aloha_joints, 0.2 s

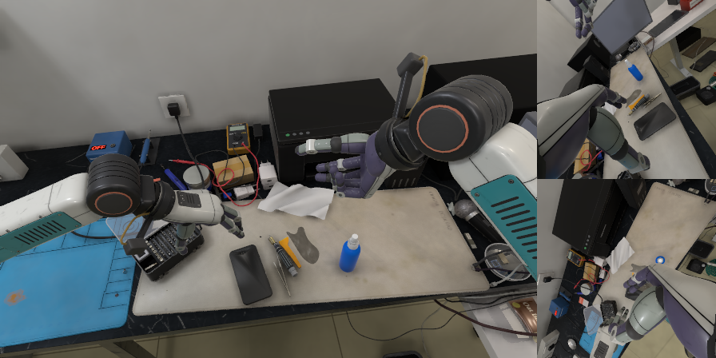R joints 83 83 -47 111 107 -81 132, 497 -310 342, 40 85 -34, 21 -45 -87, 69, tips 15 6 122, 24 89 123, 6 89 123, -8 31 79, -18 32 70. L joints 88 21 -76 102 83 -65 2, 486 -113 170, 0 -1 -100, -22 97 -1, 93, tips 15 10 122, 24 -104 119, 7 -105 123, -9 -32 78, -18 -32 70. Torso joints 296. Camera 155 -217 687, 68 -3 -74, -11 -99 -5
[1.543, 0.371, -1.321, 1.774, 1.445, -1.133, 0.030, 1.00, 0.015, 0.010, 0.122, 0.024, -0.104, 0.119, 0.007, -0.105, 0.123, -0.009, -0.032, 0.078, -0.018, -0.032, 0.070, 1.448, 1.447, -0.825, 1.935, 1.872, -1.408, 2.301, 0.74, 0.015, 0.006, 0.122, 0.024, 0.089, 0.123, 0.006, 0.089, 0.123, -0.008, 0.031, 0.079, -0.018, 0.032, 0.070, 0.296]

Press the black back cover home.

done
